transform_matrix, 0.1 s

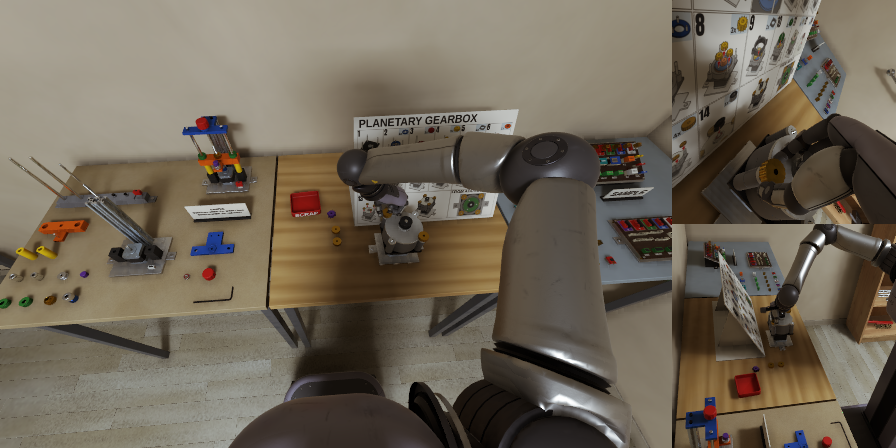R 509 -163 125, 0 0 -100, 5 -100 0, 12, tips 10 21 105, 13 54 105, 6 37 55, -8 34 49. Base. Camera 121 -6 670, 55 -4 -83, -7 -100 0
matrix: 0.999 0.046 0.002 0.509 0.046 -0.999 0.003 -0.163 0.002 -0.002 -1.000 0.125; gripper: 0.012; thumb: 0.010 0.021 0.105; index: 0.013 0.054 0.105; middle: 0.006 0.037 0.055; ring: -0.008 0.034 0.049
base: 0.000 0.000 0.000

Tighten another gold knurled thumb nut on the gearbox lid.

matrix: 0.806 -0.593 0.002 0.508 -0.593 -0.806 0.001 -0.163 0.001 -0.002 -1.000 0.125; gripper: 0.000; thumb: 0.015 0.033 0.102; index: 0.014 0.047 0.103; middle: 0.006 0.037 0.054; ring: -0.008 0.035 0.048
